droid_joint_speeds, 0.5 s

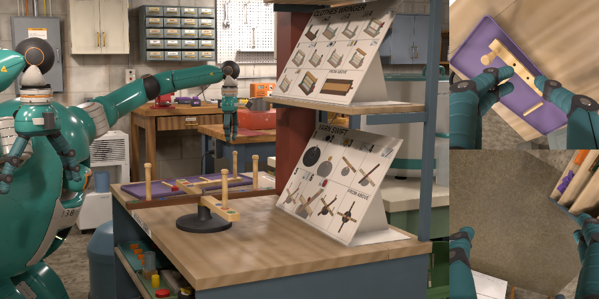R joints 134 129 -74 123 118 -113 -32, 288 -440 239, 0 0 -100, 49 87 -1, 126, tips 0 -75 146, 12 74 147, -12 74 147. L joints 126 103 -89 76 -77 100 -92, 477 555 190, 0 0 -100, -5 -100 0, 25, tips 0 22 145, 12 -21 147, -12 -21 146. Torso joints 370. Base. Camera 836 -1426 470, -18 97 -16, 98 19 0

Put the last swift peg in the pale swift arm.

[0.00, 0.00, 0.00, 0.00, 0.00, 0.00, 0.00, 0.00, 0.000, 0.000, 0.000, 0.000, 0.000, 0.000, 0.000, 0.000, 0.000, -0.23, -0.11, -0.04, -0.52, 0.03, -0.14, -0.45, 0.80, 0.000, 0.000, 0.000, 0.000, 0.000, 0.000, 0.000, 0.000, 0.000, 0.000, 0.000, 0.000, 0.000]
